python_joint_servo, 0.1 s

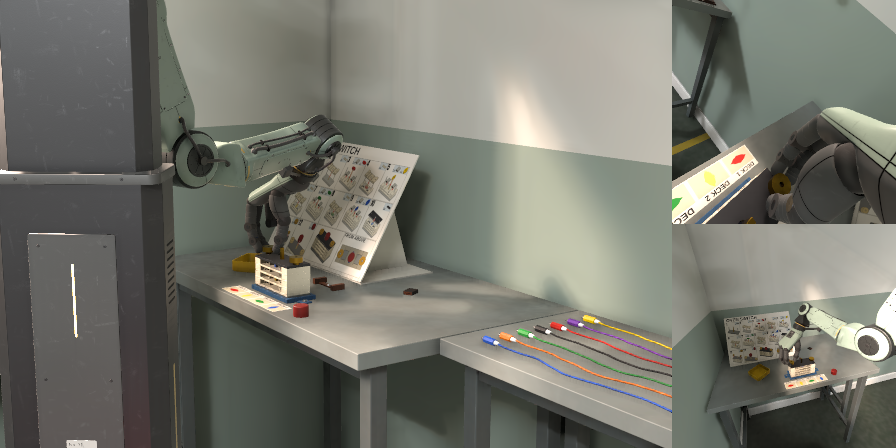R joints 40 14 85 37 -101 -90, 494 -194 92, -1 0 -100, 55 83 0, 20, tips 19 36 149, 31 75 150, 9 76 150, -13 49 76. Torso joints 783. Base. Camera -1643 -489 545, 98 7 -19, 7 -100 0
arm.servo_j([0.701, 0.239, 1.475, 0.650, -1.760, -1.575])
arm.gripper.move(0.020)
arm.move_thumb(0.019, 0.036, 0.149)
arm.move_index(0.031, 0.075, 0.150)
arm.move_middle(0.009, 0.076, 0.150)
arm.move_ring(-0.013, 0.049, 0.076)
torso.move(0.783)
base.move(0.000, 0.000, 0.000)

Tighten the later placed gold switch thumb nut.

arm.servo_j([0.712, 0.115, 1.636, 0.623, -1.558, -1.252])
arm.gripper.move(0.006)
arm.move_thumb(0.019, 0.041, 0.148)
arm.move_index(0.031, 0.073, 0.149)
arm.move_middle(0.008, 0.072, 0.149)
arm.move_ring(-0.013, 0.049, 0.073)
